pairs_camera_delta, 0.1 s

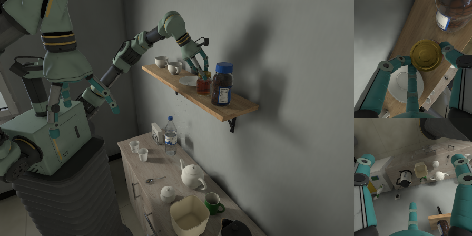R -232 -11 482, 0 86 51, 25 -49 83, 142, tips 0 -82 147, 71 41 147, -71 41 147. L 120 -212 907, 56 69 45, -6 58 -81, 38, tips 0 62 150, 7 -7 147, -7 -6 147. Camera 1008, 0 -86 -51

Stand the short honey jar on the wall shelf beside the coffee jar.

R: position x=-1 y=+0 z=+0 rotation rx=+0.0 ry=+0.1 rz=-0.1 | L: position x=-1 y=+3 z=+1 rotation rx=-0.2 ry=+0.1 rz=-0.2 grip=-15 thumb thumb_x=+0 thumb_y=-24 thumb_z=+0 index index_x=-7 index_y=+15 index_z=-7 middle middle_x=+8 middle_y=+15 middle_z=-7
